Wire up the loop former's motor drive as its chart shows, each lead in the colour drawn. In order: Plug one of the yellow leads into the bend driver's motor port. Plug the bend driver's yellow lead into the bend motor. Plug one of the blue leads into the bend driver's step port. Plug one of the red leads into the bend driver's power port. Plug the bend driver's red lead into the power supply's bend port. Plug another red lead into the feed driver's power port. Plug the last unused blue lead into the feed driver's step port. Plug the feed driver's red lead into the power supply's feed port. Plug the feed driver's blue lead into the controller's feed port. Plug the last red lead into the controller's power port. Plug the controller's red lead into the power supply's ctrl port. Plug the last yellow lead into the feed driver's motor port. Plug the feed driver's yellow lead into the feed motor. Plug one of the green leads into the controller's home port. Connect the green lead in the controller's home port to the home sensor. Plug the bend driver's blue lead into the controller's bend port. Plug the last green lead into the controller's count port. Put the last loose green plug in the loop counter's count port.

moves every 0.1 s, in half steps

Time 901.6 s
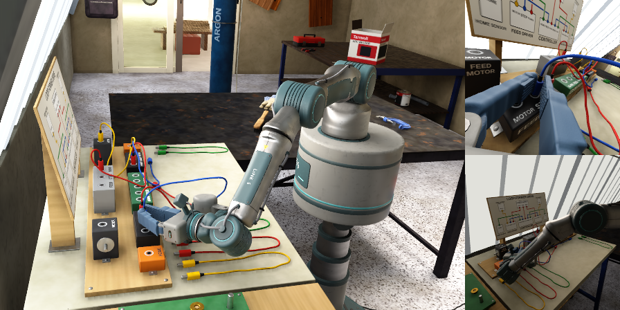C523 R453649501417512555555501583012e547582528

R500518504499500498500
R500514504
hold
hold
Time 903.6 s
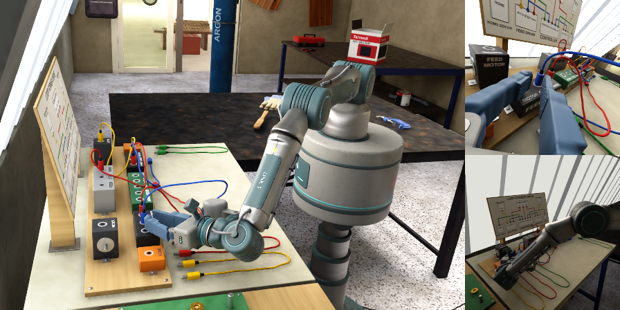C523 R459649496417513555555501583020e551582526

R544490466
R541490468
R532492476
R522494485
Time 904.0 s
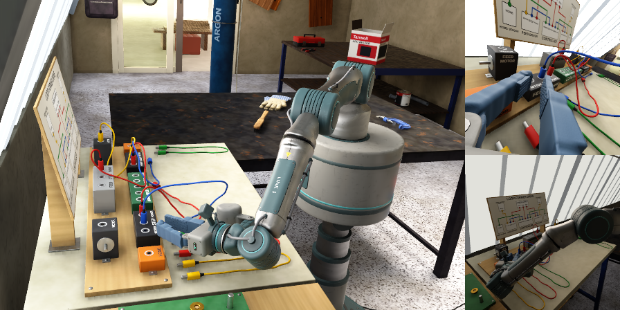C523 R468648489417513555555501583020e556585523

R511496495
hold
hold
hold
R506492498500500500505
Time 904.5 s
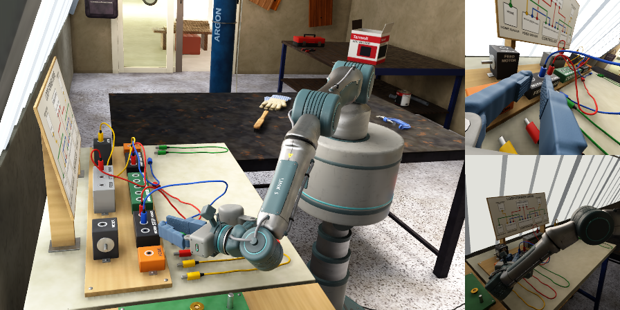C523 R469648488417513555555501583020e557585522

R509486492
R516474480
R521464474503498501500
R524450475503496501500
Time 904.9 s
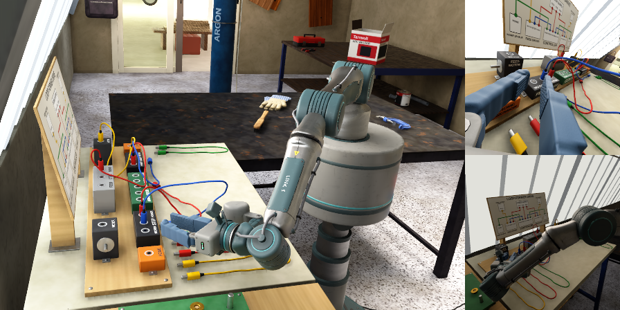C523 R472642483417512554555500584025e559585521

R521444484502494499500
R518440500501492497500
R516440515501490497500
R510440531501492497500
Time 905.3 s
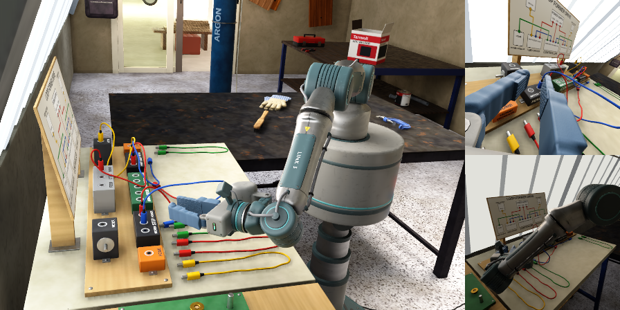C523 R475630483414513548549498587025e562568522

R505446545501492497500
R502454560501494496500
R501458574501496496500
R497466588501500494500
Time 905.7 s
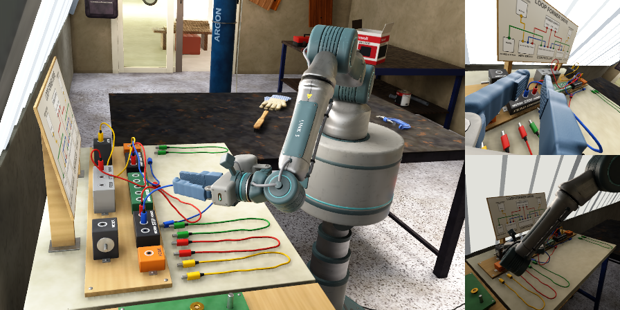C523 R475621497412515544544496590025e562547528

R492474602501502492500
R488484612499502492500
R485494620497506490500
R483506625497508490500
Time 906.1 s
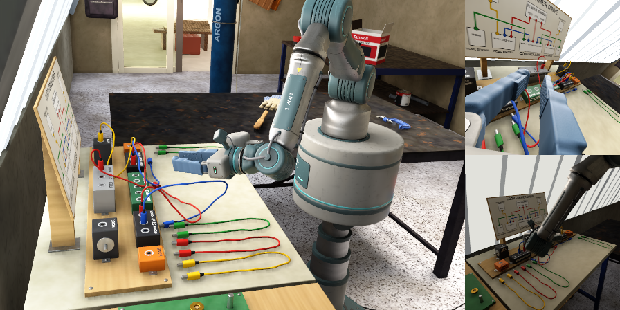C523 R472619521413521545545494589025e559531540

R482516626497510490500
R481528623494514491500
R477538619492514491500
R475552610491514490500
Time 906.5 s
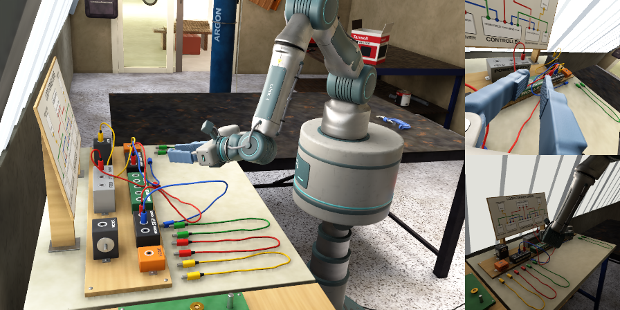C523 R467627547419529551552495585025e551525549

R475564603489514491500
R474578587488514492500
R474586570487512491500
R477584549489510492500
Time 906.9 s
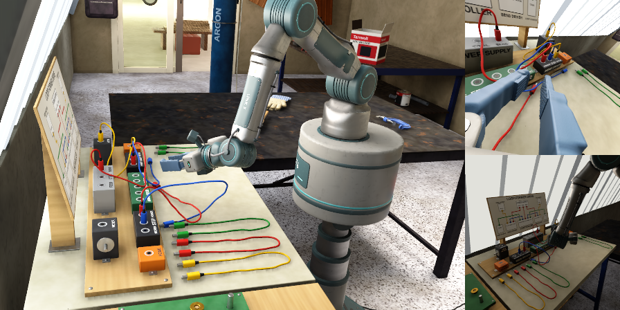C523 R460645565426539555560498580025e539532555

R481572533491506496500
R488550518493502497500
R494528509
hold
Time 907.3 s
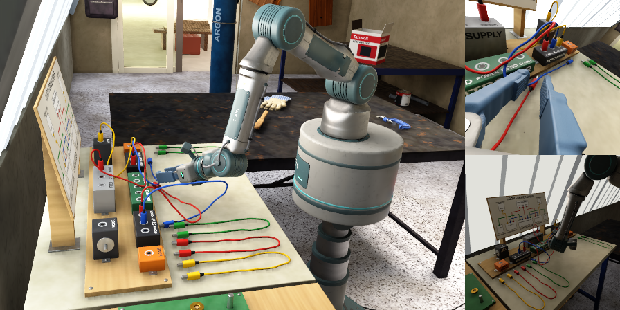C523 R458655568428542555561500579025e533540555

R501500502
hold
hold
R494506499502496499496
R489514498505490496500
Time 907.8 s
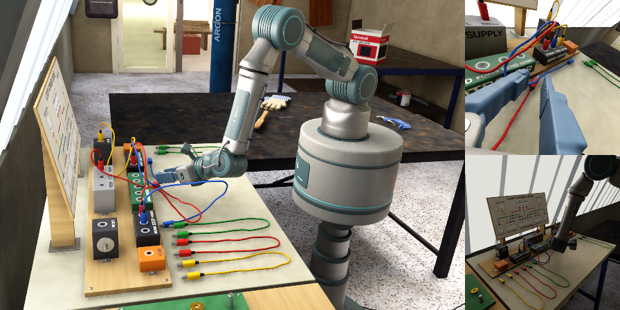C523 R457655567428542555560500580025e532540555

R492520499504490495500
R496524498502492496500
R499522498
R500520500
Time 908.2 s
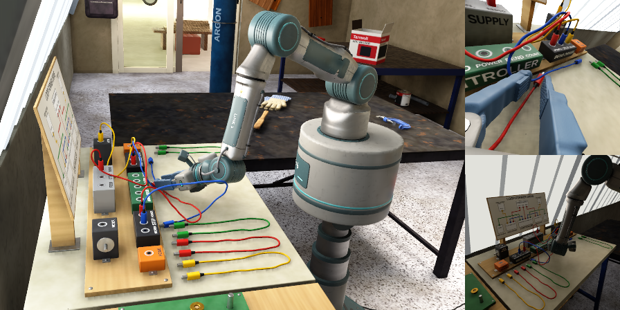C523 R455661567426543552555496583021e530544554

R501514502
R501508502
R501502502
hold
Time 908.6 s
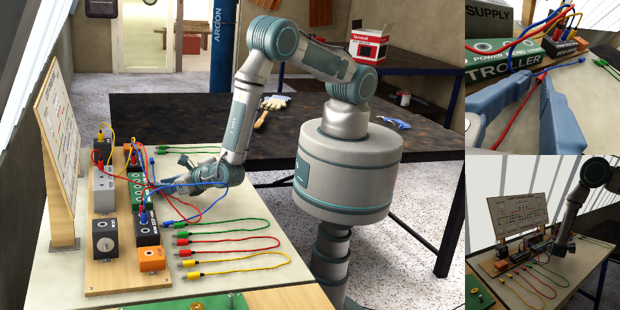C523 R455663567426543551555496583021e529547554

R501498502500500500480
hold
hold
hold
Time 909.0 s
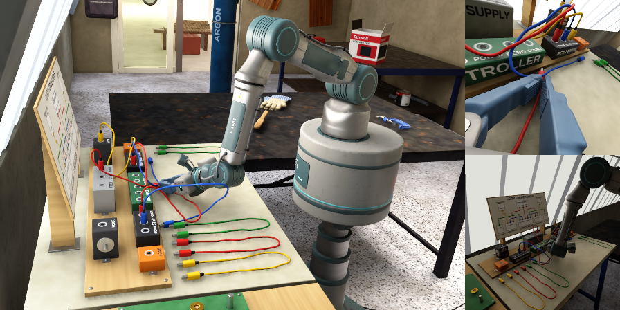C523 R455663567426543552555496583002e529547554

hold
hold
hold
hold
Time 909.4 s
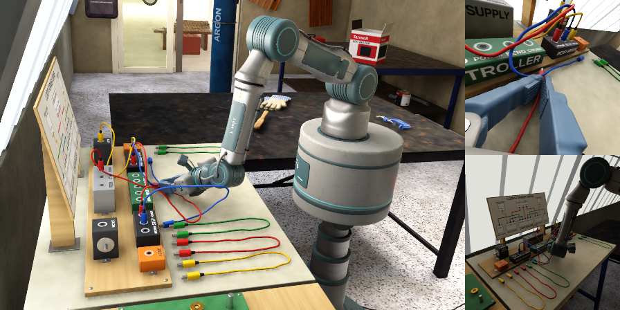C523 R455663567426543552555496583002e529547554

R509496500
R517492498
R526492498
R535494498
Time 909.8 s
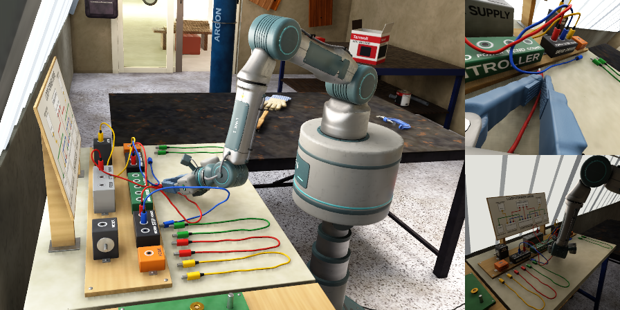C523 R458663566426543551555496583002e531546553

R538496496
R536498495
R528500497
R520500499500500500522
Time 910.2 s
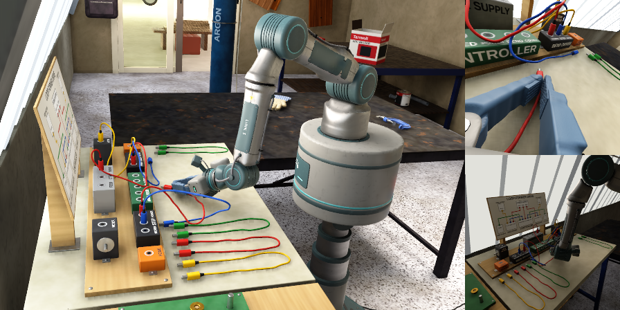C523 R465663564426543551555496583002e534545550

R510498502
hold
hold
hold
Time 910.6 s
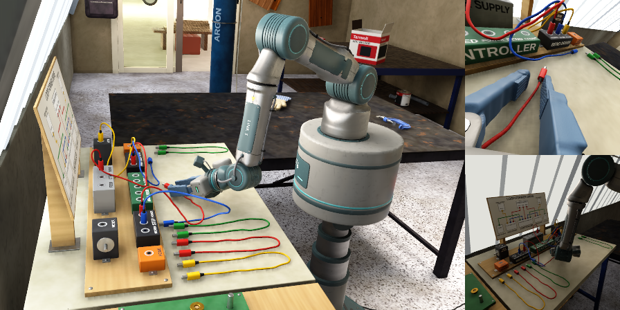C523 R466663564426543551555496583024e535544549

hold
hold
R505494506
R508492512
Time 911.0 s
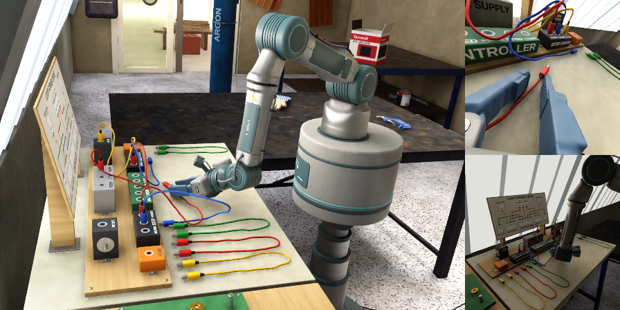C523 R467663565426543551555496583024e535544549

hold
hold
hold
hold
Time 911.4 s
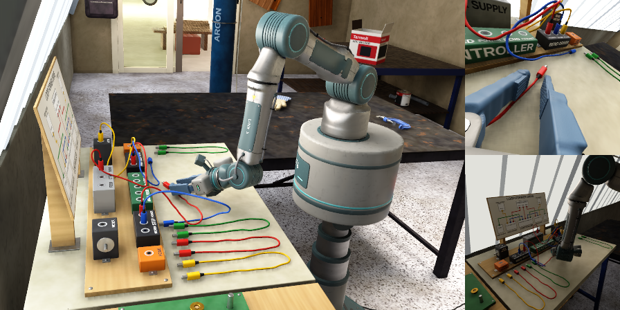C523 R467662566426543551555496583024e535544550

R494498510497522504500
R484500517496540505500
R481502522495540503500
R480500523495530504500
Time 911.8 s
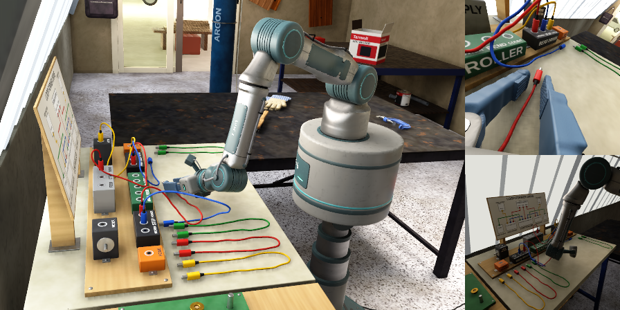C523 R464663569439543567574500567024e532548550

R484500524497516503500
R485500519
R488500514
R491500508500500500476
